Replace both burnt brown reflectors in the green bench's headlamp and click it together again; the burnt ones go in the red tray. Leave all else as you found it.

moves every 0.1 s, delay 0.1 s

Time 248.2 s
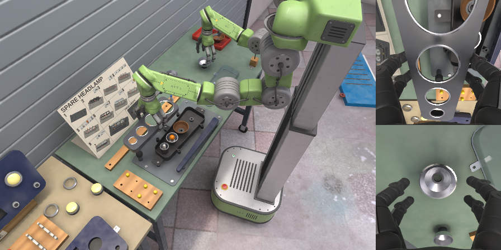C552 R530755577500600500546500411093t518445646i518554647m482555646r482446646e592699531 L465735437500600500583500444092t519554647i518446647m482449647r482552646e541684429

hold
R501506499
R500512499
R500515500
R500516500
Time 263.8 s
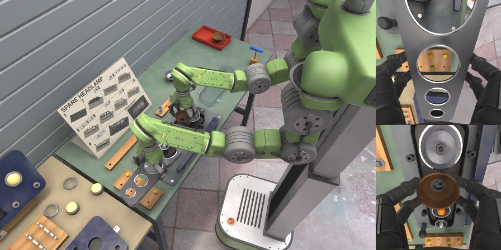C552 R500744455499600500582501443054t519465646i518535646m482537646r482464646e576693459 L471735380500600500583500445092t518554647i518447647m482449647r482552646e547685373

R521500551500510500500
R522500551500511500500
R521500551500513499500
R521500551500513499500
R521499550501514500500
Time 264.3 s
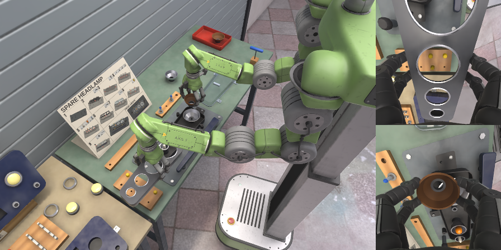C552 R511743482499600499569500428054t519465646i518535646m482537646r482464646e585695467 L471735380500600500583500445092t518554647i518447647m482449647r482552646e547685373

R521499550501514500500
R521500551501515499500
R521500550501515499500
R521500550501515500500
R520500550500515500500
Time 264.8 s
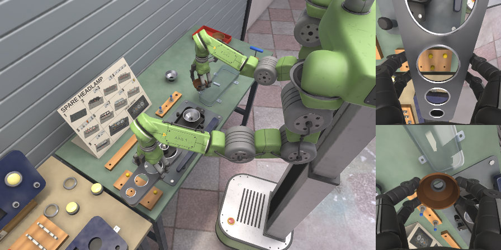C552 R523744512499600500545500411054t519465646i518535646m482537646r482464646e590695475 L471735380500600500583500445092t518554647i518447647m482449647r482552646e547685373

R520499551500516500500
R521499550501515500500
R521499550501515499500
R520499550501514499500
R520499550501513500500
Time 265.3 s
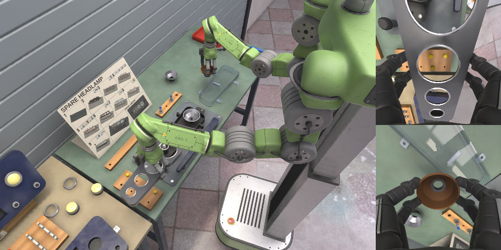C552 R534744539500600499518499402054t519465646i518535646m482537646r482464646e588694486 L471735381500600500583500445092t518554647i518447647m482449647r482552646e547685373

R521499550501513500500
R521499550501512500500
R521499549501511500500
R520499547501510500500
R518499544501508500500
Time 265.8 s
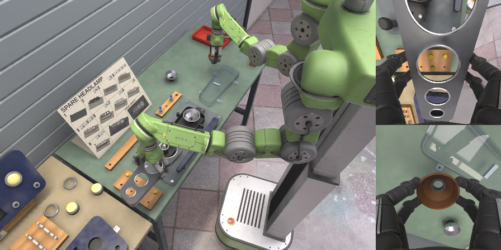C552 R544744563500600499498499400054t519465646i518535646m482537646r482464646e587691499 L471735381500600500583500445092t518554647i518447647m482449647r482552646e547685373

R514499533501505500500
R509499521501503500500
R505498509
hold
hold
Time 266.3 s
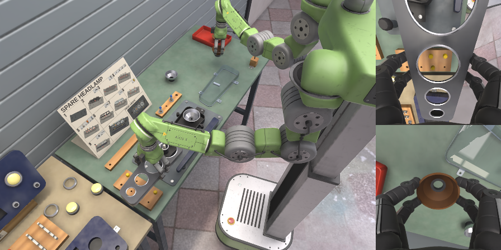C552 R549744577500600499491499400054t519465646i518535646m482537646r482464646e587687510 L471735381500600500583500445092t518554647i518447647m482449647r482552646e547685373

R500499498
Lt500468497i499549492m499545491r499458492
Li499549492m499545491r499458492 B503495500
Li499549492m499545491r499458492 B508486500
Li499549492m499545491r499458492 B514475500
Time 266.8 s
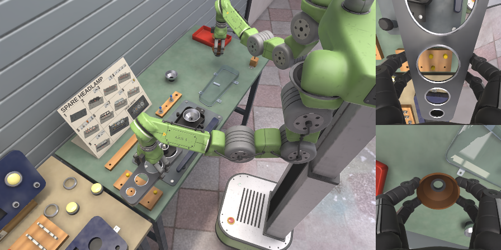C552 R549743577500600500491500400054t519465646i518535646m482537646r482464646e587687510 L471735381500600500583500445092t518554647i518447647m482449647r482552646e547685373

Li499549492m499545491r499458492 B519466500
Li499549492m499545491r499458492 B523458500
Li499549492m499545491r499458492 B527451500
Li499549492m499545491r499458492 B530446500
Ri501476494m501474494r501525494 Li499549492m499545491r499458492 B531444501
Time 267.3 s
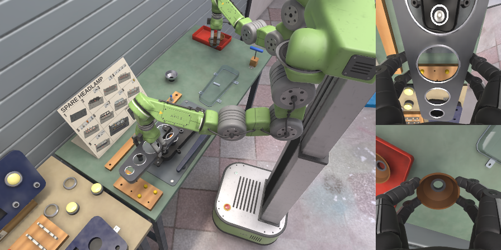C552 R544744602500600500491500400054t519465646i518535646m482537646r482464646e583687532 L466735406500600500583500444092t518554647i518447647m482449647r482552646e543685395

Ri501476494m501474494r501525494 Li499549492m499545491r499458492 B532443501
Ri501476494m501474494r501525494 Li499549492m499545491r499458492 B531443500
Ri501476494m501474494r501525494 Li498549492m499545491r499458492 B530446500
Rt499516496i501476494m501474494r501525494 Li498549492m499545491r498458492 B528450500
Ri501476494m501474494r501525494 Li498549492m498545491r498458492 B525456500
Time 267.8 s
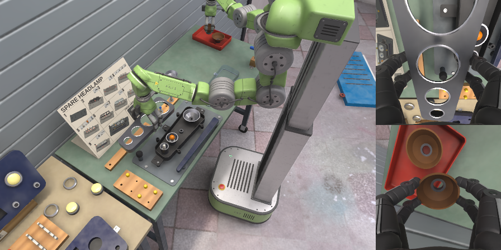C552 R538744636500600500491500400054t519465646i518535646m482537646r482464646e577687566 L460735440500600499583500445092t518554647i518447647m482449647r482552646e537685429

Ri501476494m501474494r501525494 Li498549492m498545491r498458492 B520464500
Ri501476494m501474494r501525494 Li498549492m498545491r498458492 B515473500
Ri501476494m501474494r501525494 Li498549492m498545491r498458492 B509482500
Ri501476494m501474494r501525494 Li498549492m498545491r498458492 B504492500
Ri501476494m501474494r501525494 Li498549492m498545491r498458492
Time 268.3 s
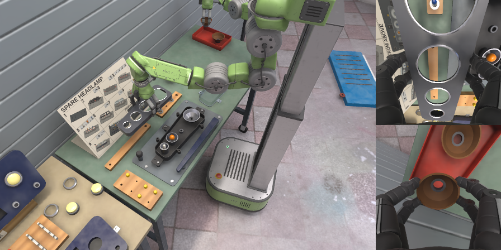C552 R535744654500600500491500400054t519465646i518535646m482537646r482464646e573687585 L457735458500600499583500445092t518554647i518447647m482449647r482552646e533685449

Ri501476494m502474494r502525494 Li498549492m498545491r498458492
Ri501476494m502474494r502525494 Li498549492m498545491r498458492
Ri502476494m502474494r502525494 Li498549492m498545491r498458492
Ri502476494m502474494r502525494 Li498549492m498545491r498458492
Ri502476494m502474494r502525494 Li498549492m498545491r498458492
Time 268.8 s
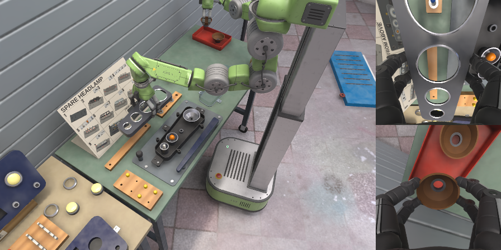C552 R535743653500600500491500400054t519465646i518535646m482537646r482464646e573687586 L457735457500600500583500445092t518554647i518447647m482449647r482552646e533685449

Ri502476494m502474494r502525494 Lt501468497i498549492m498545491r498458492
Ri502476494m502474494r502525494 Li498549492m498545491r498458492
Ri502476494m502474494r502525495 Li498549492m498545491r498458492
R501499498i502476494m502474494r502525495e499506501 Li498549492m498545491r498458492e498505500
R500506499500501500500i502476494m502474494r502525494e499507501 Li498549492m498545491r498458492
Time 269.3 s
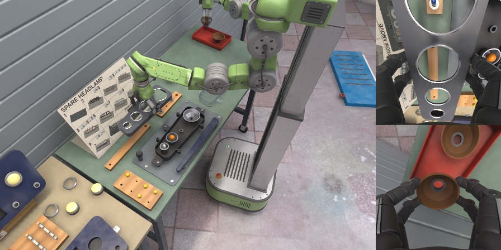C552 R535744653500600500491500400054t519465646i518535646m482537646r482464646e573687586 L457735457500600500583500445092t519554647i518447647m482449647r482552646e533685449

R499515500500502500500i502476494m502474494r502525494 Li498549492m498545491r498458492
R499526500500503500500i502476494m502474494r502525494 Li498549492m498545491r498458492
R500536499500503500500i502476494m502474494r502525495 Li498549492m498545491r498458492
R500534499501502500500i502476494m502474494r502525495 Li498549492m498545491r498458492
R500527498i502476494m502474494r502525494 Li498549492m498545491r498458492
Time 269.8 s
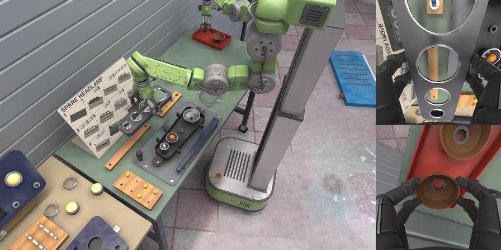C552 R534757654500600499487499401054t519465646i518535646m482537646r482464646e573691587 L457735457500600500583500445092t519554647i518447647m482449647r482552646e533686449

R500519498i502476494m502474494r502525494 Li498549492m498545491r498458492
R501514498i502476494m502474494r502525494 Li498549492m498545491r498458492
R501507499i502476494m502474494r502525495 Li498549492m498545491r498458492
R501501499500501501500i502476494m502474494r502525495 Li498549492m498545491r498458492
Rt499513497i502482495m502479494r502522494 Li498549492m498545491r498458492
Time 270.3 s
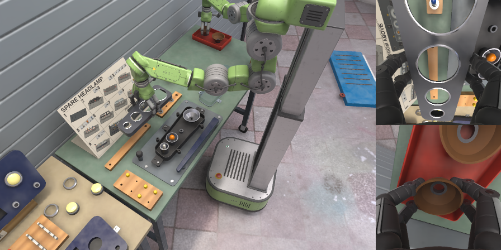C552 R534765653500600500487500401027t518476643i518519643m482521643r482478644e572694586 L457735457500600500583500445092t519554647i518447647m482449647r482552646e533686449

Rt500512498i500486496m500485496r500516495 Li498549492m499545491r498458492
Rt500512499i500487497 Li498549492m499545491r499458492
Ri500487497m500487497r500514496 Li499549492m499545491r499458492
Rt500508498i500487496m500487495 Li499549492m499545491r499458492
R500498499m500486495r500514495 Li499549492m499545491r499458492
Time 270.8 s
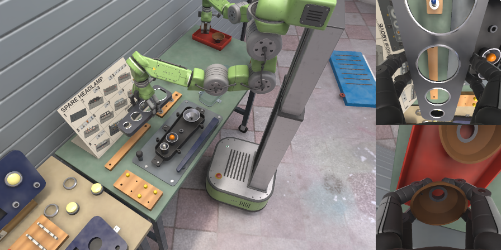C552 R534765653500600500486500401013t518483644i518512642m482513643r482486643e573694586 L457735457500600500583500445092t519554647i518447647m482449647r482552646e533686449

Rt500509497 Li499549492m499545491r499458492
Li499549492m499545491r499458492
Li499549492m499545491r499458492
Li499549492m499545491r499458492
Rt500505498i500492497m500492497r500508497 Li499549492m499545491r499458492
Rt500501500i500499500m500499500r500501500
Rt500499500i500501500m500501500r500499500
Rt500499500i500501500m500501500r500499500
Rt500499500i500502500m500501500r500498500
Rt500498500i500502500m500502500r500497500
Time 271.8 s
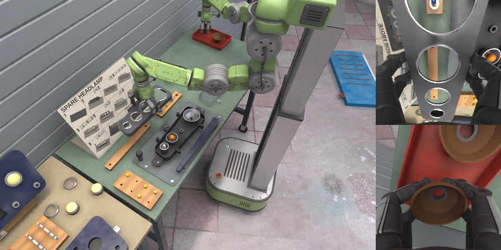C552 R534765653500600500486500401017t518481644i518514643m482515643r482485643e572694586 L457735457500600500583500445092t519554647i518447647m482449647r482552646e533686449

Rt500490501i500512502m500511502r500488502
Rt500481501i500521503m500522502r500481502
Rt500479501i500524503m500524502r500478502
Rt500481501i500522502m500522501r500478501
Rt500487501i500516501m500516501r500483501
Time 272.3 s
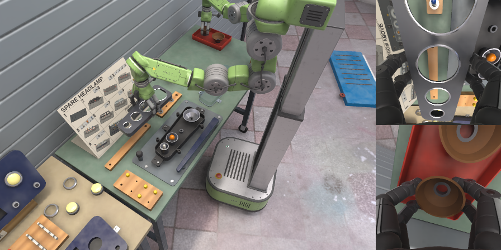C552 R534765653500600500486500401060t518460646i518536646m482537646r482464646e572694586 L457735457500600500583500445092t519554647i518447647m482449647r482552646e533686449

Ri500510500
hold
hold
R501495499
R501488499
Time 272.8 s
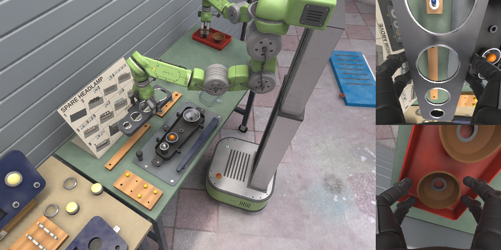C552 R534765653500600500486500401082t519451647i518549647m482549647r482451647e572694586 L457735457500600500583500445092t519554647i518447647m482449647r482552646e533686449

R499480496
R497474490500499500500
R492476480500498500500
R485485468500496500500
R480495458500495499500
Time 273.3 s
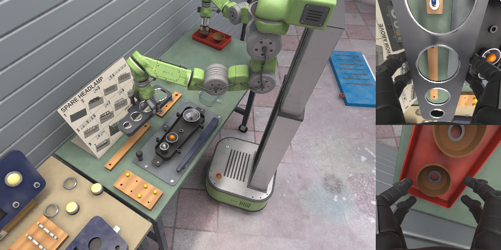C552 R532755650499600500487500401082t519451647i518549646m482549647r482451647e573694583 L457735457500600500583500445092t519554647i518447647m482449647r482552646e533686449

R478499453499494499500
R477500452499492500500
R478500453499491500500
R478500453500491500500
R478500453500491500500
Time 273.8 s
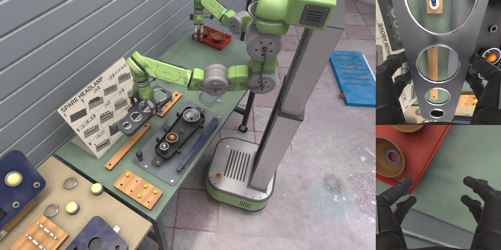C552 R520754626500600500500500400082t519451647i518549646m482549647r482451647e572699569 L457735457500600500583500445092t519554647i518447647m482449647r482552646e533686449

R478500453499491500500
R478500453499491501500
R477500454499491501500
R477500453499490500500
R478500453499490500500
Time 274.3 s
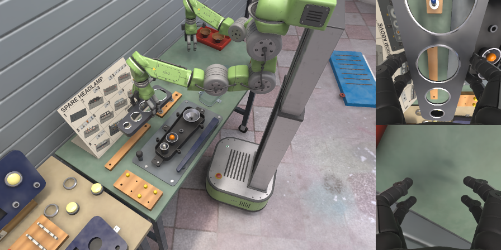C552 R507754601500600501517501401082t519451647i518549646m482549647r482451647e571701558 L457735457500600500583500445092t519554647i518447647m482449647r482552646e533686449

R478500453500490500500
R478500453500491500500
R478500454499491501500
R478500454499492501500
R478500454499492501500
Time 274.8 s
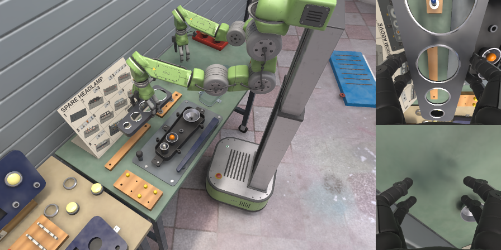C552 R494755576500600501535501406082t519451647i518549646m482549647r482451647e567701550 L457735457500600500583500445092t519554647i518447647m482449647r482552646e533686449

R478500455499493500500
R480500457499494500500
R483499463500496501500
R488499473500497501500
R493499484
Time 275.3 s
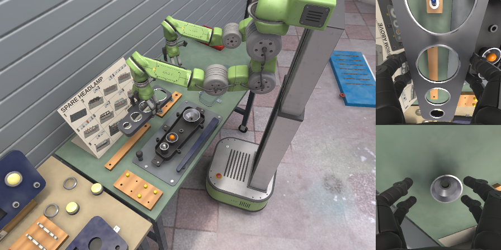C552 R483755552500600501545500411082t519451647i518549646m482549647r482451647e559700544 L457735457500600500583500445092t519554647i518447647m482449647r482552646e533686449

hold
R501499500
hold
hold
hold
